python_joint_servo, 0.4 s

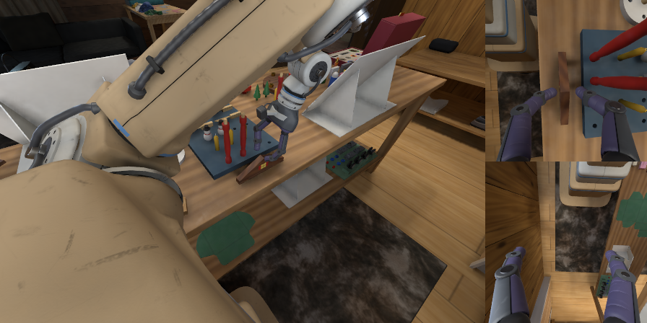R joints 144 19 -107 99 -84 45 76, 367 -178 211, 0 0 -100, 0 100 0, 126, tips 0 -74 146, 0 74 147. L joints 134 -17 137 96 51 54 105, 361 361 80, -34 12 -93, 0 99 12, 29, tips 0 23 146, 0 -23 146. Torso joints 345. Base. Head 55 45. Camera 87 67 442, 40 58 -71, 82 -57 0
right.servo_j([2.510, 0.325, -1.876, 1.726, -1.458, 0.793, 1.320])
right.gripper.move(0.126)
right.move_thumb(0.000, -0.074, 0.146)
right.move_index(0.000, 0.074, 0.147)
left.servo_j([2.332, -0.303, 2.385, 1.684, 0.888, 0.939, 1.833])
left.gripper.move(0.029)
left.move_thumb(0.000, 0.023, 0.146)
left.move_index(0.000, -0.023, 0.146)
torso.move(0.345)
base.move(0.000, 0.000, 0.000)
head.move(0.961, 0.786)

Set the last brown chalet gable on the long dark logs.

right.servo_j([2.508, 0.326, -1.875, 1.729, -1.456, 0.791, 1.323])
left.servo_j([2.280, -0.293, 2.426, 1.691, 0.817, 0.886, 1.807])
torso.move(0.346)
